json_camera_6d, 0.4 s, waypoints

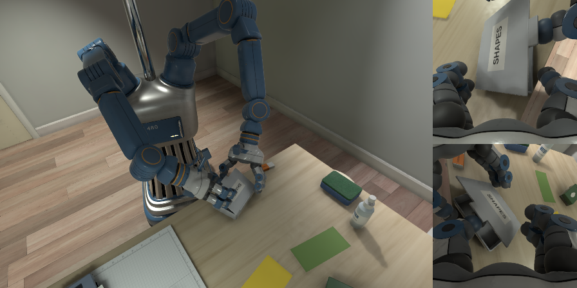R 19 125 651, 86 36 35, 23 35 -91, 50, tips 0 -37 116, 15 36 118, -15 35 118. L 73 112 719, -22 98 -2, -88 -19 44, 93, tips 0 57 116, 16 -60 117, -15 -58 118. Camera 608, -6 -74 -67
{"right": {"position": [0.019, 0.125, 0.651], "rotation": [0.448, -0.867, -0.220, 0.227, 0.348, -0.910], "gripper": 0.050, "thumb": [0.000, -0.037, 0.116], "index": [0.015, 0.036, 0.118], "middle": [-0.015, 0.035, 0.118]}, "left": {"position": [0.073, 0.112, 0.719], "rotation": [-0.422, -0.109, -0.900, -0.880, -0.188, 0.435], "gripper": 0.093, "thumb": [0.000, 0.057, 0.116], "index": [0.016, -0.060, 0.117], "middle": [-0.015, -0.058, 0.118]}}

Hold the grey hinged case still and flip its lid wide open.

{"right": {"position": [0.020, 0.124, 0.650], "rotation": [0.448, -0.866, -0.220, 0.227, 0.348, -0.909], "gripper": 0.050, "thumb": [0.000, -0.037, 0.116], "index": [0.015, 0.035, 0.118], "middle": [-0.015, 0.036, 0.118]}, "left": {"position": [0.090, 0.095, 0.715], "rotation": [-0.321, -0.203, -0.925, -0.936, -0.077, 0.342], "gripper": 0.096, "thumb": [0.000, 0.060, 0.116], "index": [0.015, -0.059, 0.117], "middle": [-0.015, -0.059, 0.118]}}
